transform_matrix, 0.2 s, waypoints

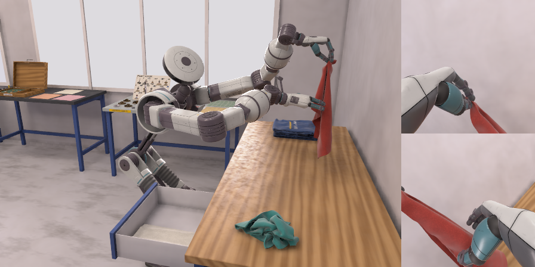R 888 84 1190, 53 79 -31, 83 -56 -1, 74, tips 21 11 153, 30 105 155, 6 105 155. L 926 150 1413, 50 18 -85, -79 -29 -53, 0, tips 21 -55 152, 36 -68 155, 7 -59 152. Base. Camera 1018 -1728 1587, -38 87 -31, 92 40 0
right matrix: 0.182 0.827 0.532 0.888 0.256 -0.562 0.786 0.084 0.949 -0.007 -0.314 1.190; gripper: 0.074; thumb: 0.021 0.011 0.153; index: 0.030 0.105 0.155; middle: 0.006 0.105 0.155
left matrix: 0.347 -0.794 0.499 0.926 -0.938 -0.295 0.183 0.150 0.002 -0.531 -0.847 1.413; gripper: 0.000; thumb: 0.021 -0.055 0.152; index: 0.036 -0.068 0.155; middle: 0.007 -0.059 0.152
base: 0.000 0.000 0.000

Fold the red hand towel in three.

right matrix: 0.180 0.827 0.533 0.891 0.257 -0.562 0.786 0.089 0.949 -0.004 -0.314 1.188
left matrix: 0.347 -0.794 0.499 0.926 -0.938 -0.295 0.183 0.149 0.002 -0.531 -0.847 1.413; thumb: 0.026 -0.085 0.137; index: 0.029 -0.046 0.145; middle: 0.007 -0.051 0.148
